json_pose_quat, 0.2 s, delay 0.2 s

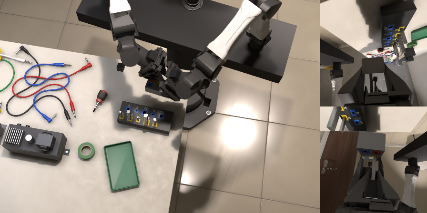R 388 27 205, 0 84 -54, -100 -1 -3, 23. L 400 44 149, 3 -79 -61, 100 2 2, 50. Camera 956 229 1461, -34 -13 -93, -34 94 0
{"right": {"position": [0.388, 0.027, 0.205], "rotation": [0.346, -0.628, 0.612, 0.334], "gripper": 0.023}, "left": {"position": [0.400, 0.044, 0.149], "rotation": [0.321, 0.629, 0.640, -0.303], "gripper": 0.050}}

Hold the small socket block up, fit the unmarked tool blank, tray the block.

{"right": {"position": [0.383, -0.020, 0.222], "rotation": [0.342, -0.630, 0.614, 0.330], "gripper": 0.069}, "left": {"position": [0.400, 0.044, 0.150], "rotation": [0.320, 0.629, 0.640, -0.304], "gripper": 0.040}}
